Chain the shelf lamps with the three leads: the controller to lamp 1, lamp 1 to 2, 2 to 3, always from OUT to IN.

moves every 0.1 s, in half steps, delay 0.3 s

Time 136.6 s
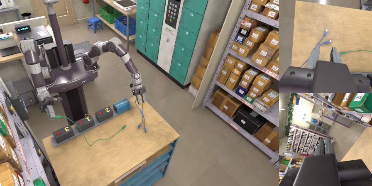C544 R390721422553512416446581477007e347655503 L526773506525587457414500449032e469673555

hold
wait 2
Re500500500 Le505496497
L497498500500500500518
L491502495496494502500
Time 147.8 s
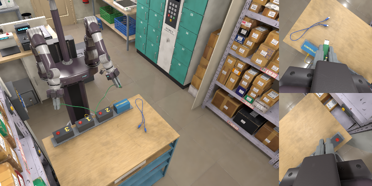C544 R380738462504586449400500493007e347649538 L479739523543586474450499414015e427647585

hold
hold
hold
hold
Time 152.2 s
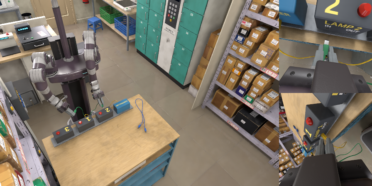C544 R386810498569571485430571511007e349701494 L438823538530586458419500442015e420704564

hold
hold
L510508490
L520516477499500502500e522518477
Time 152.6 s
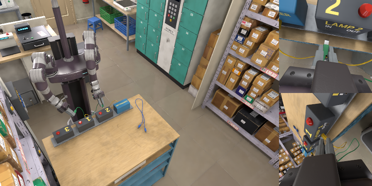C544 R386810498569571485430571511007e349701494 L438823538530586458419500442015e420704564

L522516474
L520508477
L516502482
L511498486
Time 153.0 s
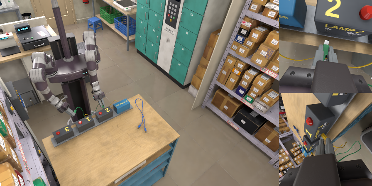C544 R386810498569571485430571511007e349701494 L441825535530586458419500442015e423707561

L510498487
L510498487
L507498490
hold
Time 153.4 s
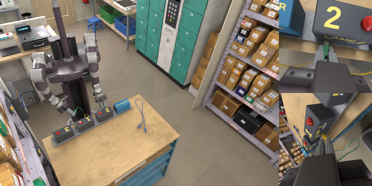C544 R386810498569571485430571511007e349701494 L444826530530586458419500442015e425708560

hold
hold
L506498492
L511498486
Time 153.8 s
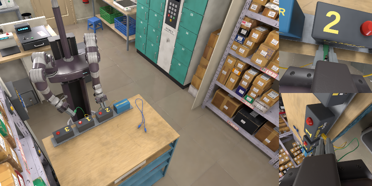C544 R386810498569571485430571511007e349701494 L445826529529586458419500442015e426708560

L514498481
L515498476
hold
hold
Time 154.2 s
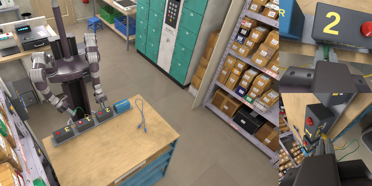C544 R386810498569571485430571511007e349701494 L445826529529586459418500442015e427708560

L505498494
L500498500
L499498502
hold
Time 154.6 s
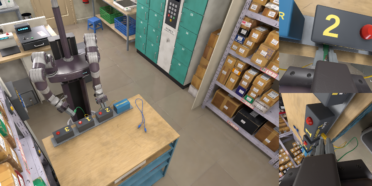C544 R386810498569571485430571511007e349701494 L446826528529587459419500442015e427708560

L499498502
hold
hold
L499498502499500502525
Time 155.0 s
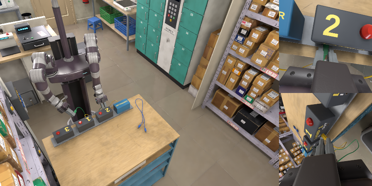C544 R386810498569571485430571511007e349701494 L446826528529586458419500442015e427708560

hold
hold
hold
L499494504
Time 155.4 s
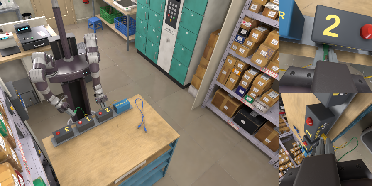C544 R386810498569571485430571511007e349701494 L446826528529586458419499442035e427708560

L490476513
L480454520499502502500
L454436508494510508500
L431430488488520519500
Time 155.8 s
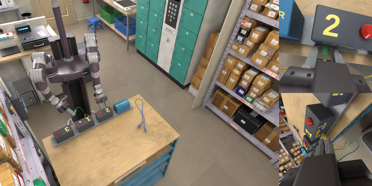C544 R386810498569571485430571511007e349701494 L445825529529586458419499442040e426706561

L419436474486530529500
L418444469485536536500
L421448468486538539500
L423450470487538540500
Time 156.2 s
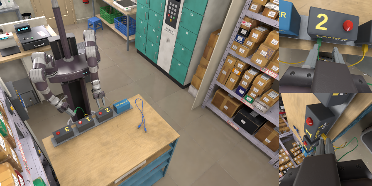C544 R386810498569571485430571511007e349701494 L434812529517585451414489450040e423693567

L420454470489538542500
L416458472490542543500
L413474472494544545500
L415492473496546545500
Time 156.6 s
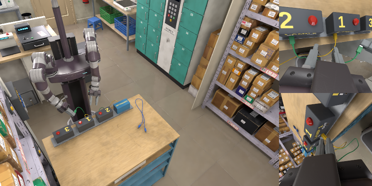C544 R386810498569571485430571511007e349701494 L418801522481580443411462476040e427687567

L431510478500540537500
L450518487501532528500
L474514495500520517500
L489504502500508507500
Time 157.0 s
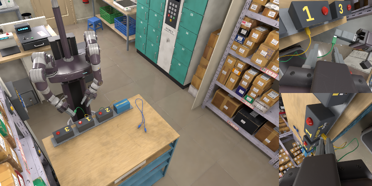C544 R386810498569571485430571511007e349701494 L401798515443567453423437504040e431693556

hold
hold
hold
hold
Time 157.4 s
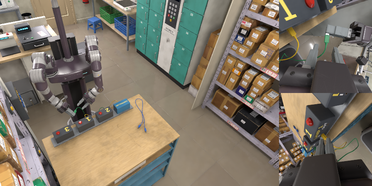C544 R386810498569571485430571511007e349701494 L396800514431561461430429512040e432698552

L481514488503498500490
L462526477504496498500
L461530476504496498500
L467526480
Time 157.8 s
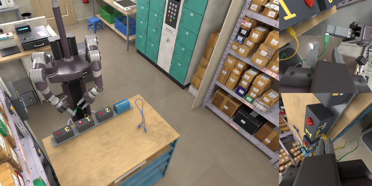C544 R386810498569571485430571511007e349701494 L396801514431561460430429511040e431699552

L475522484500498500500
L480518487
L488510493
hold
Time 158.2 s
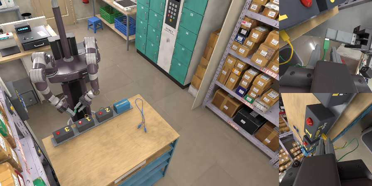C544 R386810498569571485430571511007e349701494 L388807509433563461430429508030e424705548

hold
hold
hold
hold
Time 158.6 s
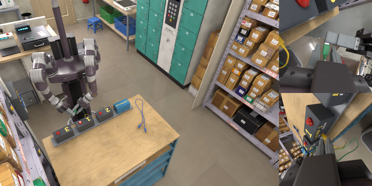C544 R386810498569571485430571511007e349701494 L386809507433562460430429508030e423706547

L499496504
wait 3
L500498503500500500470
hold
hold
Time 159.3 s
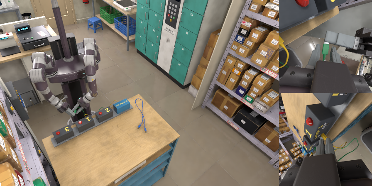C544 R386810498569571485430571511007e349701494 L386809507433562460430429508030e423706547

hold
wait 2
R500498503500500500533
hold
hold
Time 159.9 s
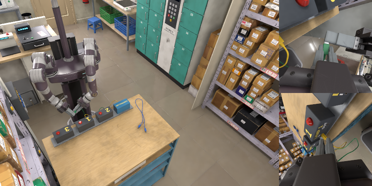C544 R386810498569571485430571511010e349701494 L386809507433563460430429508015e423706547

hold
R495492504
R482480507
R471470508
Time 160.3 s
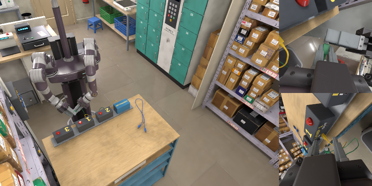C544 R386810498569571485430571512040e349701494 L386809507433563460430429508015e423706547

R468466509
R468460506 L500504500499494494500
R472454501498500503500 L502512497500486483500
R480446490496500509500 L504516495502478474500
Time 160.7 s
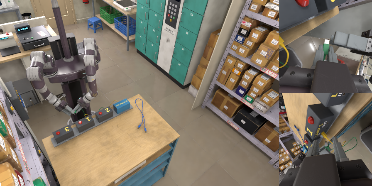C544 R380804499569571485430571512040e343696495 L386809507433563460429430508015e423706547

R491436476491500516500 L505518494502474467500
R501430466487500520500 L505520494504472465500
R506428462484498525500 L506520495504472465500
R506430459482498527500 L506518495504474468500
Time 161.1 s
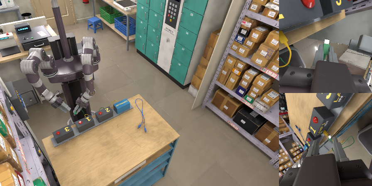C544 R376793496565574482426567509040e339682500 L386812505450572453419442497015e415703550

R504430458481498528500 L505518496504476468500
R504428458480500530500 L505516496506476469500
R504426458480502530500 L504514498506476472500
R504426458480502530500 L501514498505476474500
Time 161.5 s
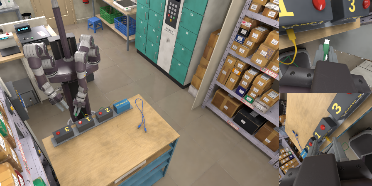C544 R377779487550582473415552501040e345663516 L387816504477582448410462479015e404703554

R504428458482500531500 L501514498504478475500
R504428458484500531500 L504512498504478478500
R504426458486500529500 L504512498506478479500
R504428461487502528500 L503512500504478481500
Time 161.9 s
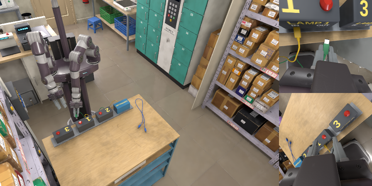C544 R378763478531587461405532496040e347653532 L387820503501586450409480463015e393705553

R502432464488502526500 L503512502506478482500
R502442471493500522500 L503510502506480485500
R503456480495500516500 L503508502504484488500
R502472487497500510500 L502504501502490494500
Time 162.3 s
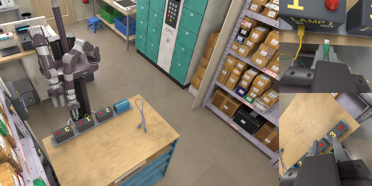C544 R378748470513587452401512495040e346649540 L387823502521587455415494448015e384707548

hold
L500498503
hold
hold
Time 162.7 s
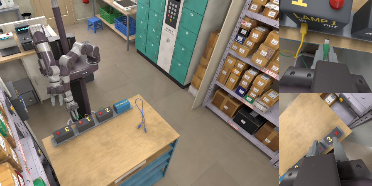C544 R378742466505587451400503495040e347648540 L387824502529587459419500442015e380709546

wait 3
R501496506
hold
hold
R502498504
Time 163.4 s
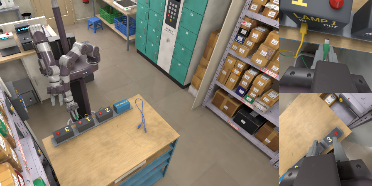C544 R378742466506587451400503495040e347648540 L387824502529587459419500442015e381709546

L502500501
L508506489498500499500
L517512478497500498500
L518512473
L515506476
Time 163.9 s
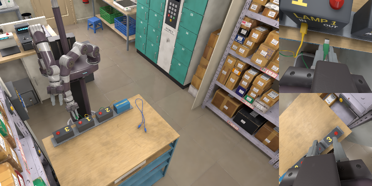C544 R379742466506587451400503495040e347648540 L388825502529587459419500442015e381710545

L513500482
L512498487
L511498488
L511498488
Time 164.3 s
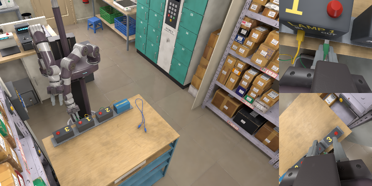C544 R379742466506587451400503495040e347648540 L392827495530586458419500442015e384713543

hold
L508498493497500500500
hold
hold
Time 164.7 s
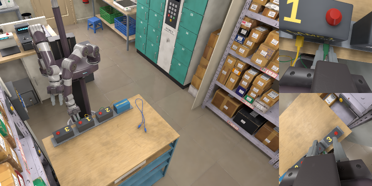C544 R378742467506587451400503495040e347648540 L393827494529586458419500442015e385713542

L506498492
L511498486
L514498481
L518498476
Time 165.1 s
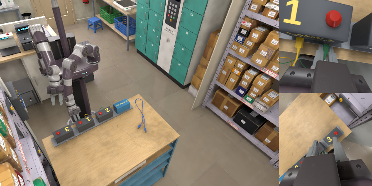C544 R378742467506587451400503495040e347648540 L393827493529586458418499442015e386713542

L518498476
hold
hold
hold
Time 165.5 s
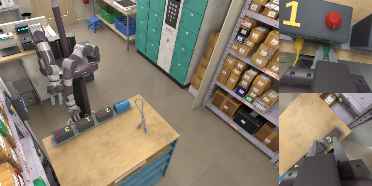C544 R378742467506587451400504495040e347648540 L394827492528587459418499442015e387713541

L504498495
L498498506
L497498508
hold
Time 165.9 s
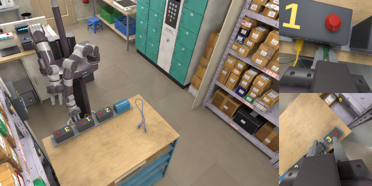C544 R378742467506587451400504495040e347648540 L394827492529586459419499442015e387713541

hold
hold
L499498504
hold
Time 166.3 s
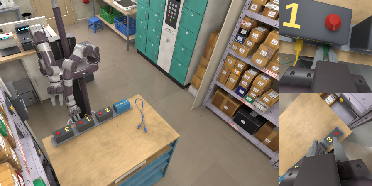C544 R379742466506587451400503495040e347648540 L394827492529586457419499442015e386714541

hold
hold
L499498504500500500535
hold
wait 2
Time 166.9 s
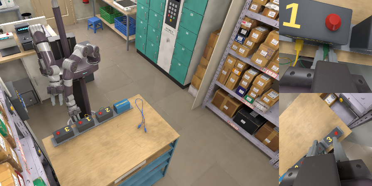C544 R379742466506587451400503495040e347648541 L394827492529586457419499442015e386714541

R500500503 L500496503
R500518503 L494476515
R500542503499500502500 L488450529
R502562501 L517432538500496500500
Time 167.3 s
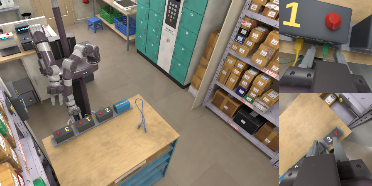C544 R378742466506587451400503495040e347648540 L394827492529586457419499442050e386713541

R502572501500500503500 L559428542500490500500
R503574500500500503500 L593430540501486498500
R503572500498500503500 L608432539503484500500
R502564501 L616434539503484500500
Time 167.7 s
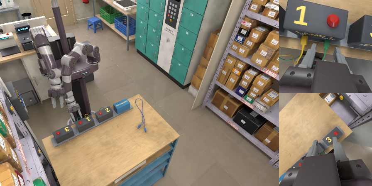C544 R378752466505587451400502495040e351653534 L395817498530586458420499441050e388700545

R500550503499500502500 L614434541501484498500
R499528502 L613436540501482498500
L613436540501482498500
L614436538501484498500
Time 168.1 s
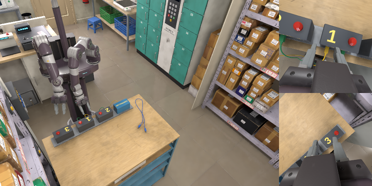C544 R379767465503587450400500495040e354663530 L418803505534586462426499433050e404686550

L616434539501484498500
L614434538501482498500
L613436540501482498500
L611436539501484498500
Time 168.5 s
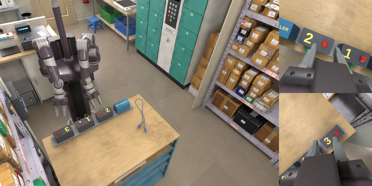C544 R379770465503587450400500495040e355664529 L441790513538586466434499425050e419673558

L610436537501484498500
L595446534501486498500
L574458525501488498500
L544476515
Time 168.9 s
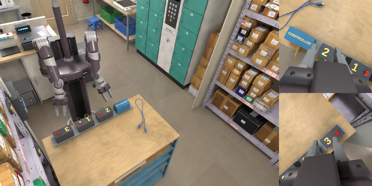C544 R379770465503587450400500495040e355664529 L465776521541586471443500418050e431663567

L517488508
L500496503500498500500
hold
hold
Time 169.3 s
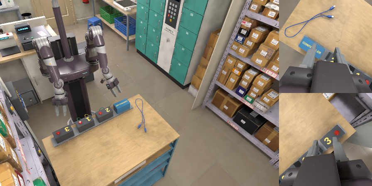C544 R379770465503587450400500495040e355664529 L478769525543587474448500414050e436660571

hold
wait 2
L500498500
R500498500
hold
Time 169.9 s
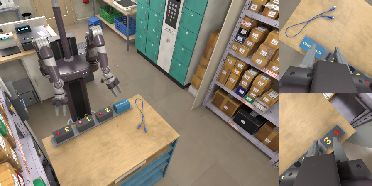C544 R379770465503587450400500495040e355664529 L478769525543587475449500414050e436660571

R499498502
hold
B500501500
B500506499
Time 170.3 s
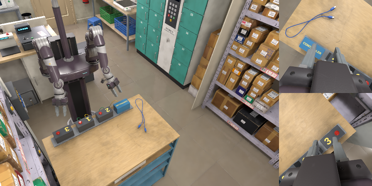C544 R379769465503587450400500495040e355664529 L478769525543587475449500414050e436660570

B499513497
B497522494
B496530492
B495537491
B494544489
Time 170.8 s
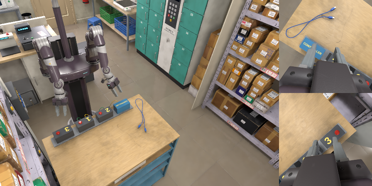C544 R380770466503587450400500495040e358664532 L480769525543587475448501414050e439660573

B493550487
B492556485
B492561485
B492565484
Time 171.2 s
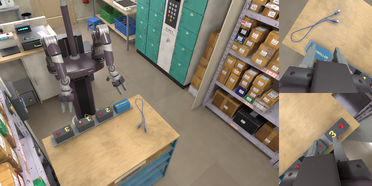C544 R390770477501587450400500498040e370664544 L491769533542587473446500416050e453660582

B491569483
B491571481
B491573481
B491573481
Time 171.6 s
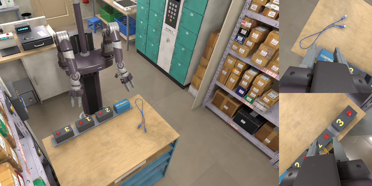C544 R405769492499587450400500503040e389664560 L508769544541587471442500418050e473660594

B491573482
B491571482
B491569482
B491566483
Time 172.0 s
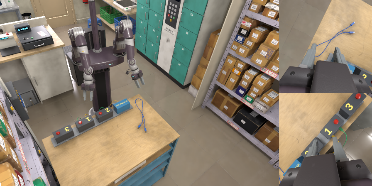C544 R424769509496587450400500509040e411664578 L530769555539587469438500422050e497660607

B492562484
B492557486
B493552487
B494546488
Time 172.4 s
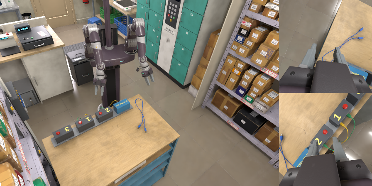C544 R442769524493587451401500514040e432664593 L551769565537587467434500425050e520660618

B495539490
B496532492
B497524494
B498516496
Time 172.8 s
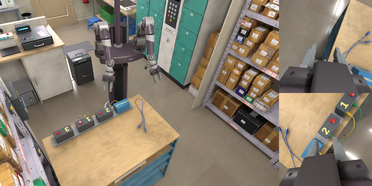C544 R456769535491587451402500517040e448664604 L566769571536587465431500428050e536660625

B499508498
hold
hold
hold
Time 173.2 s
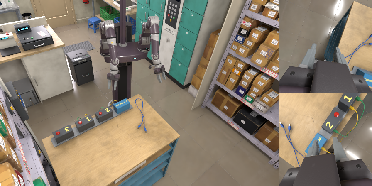C544 R462769539490587451402500519040e454664607 L573769573535587465430500429050e542660628

hold
hold
hold
hold
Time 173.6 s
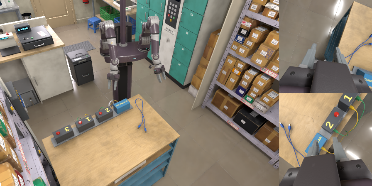C544 R462770539491587451402500519040e454664607 L572769573536587465430500429050e542660628

hold
hold
B500502497
B501506489
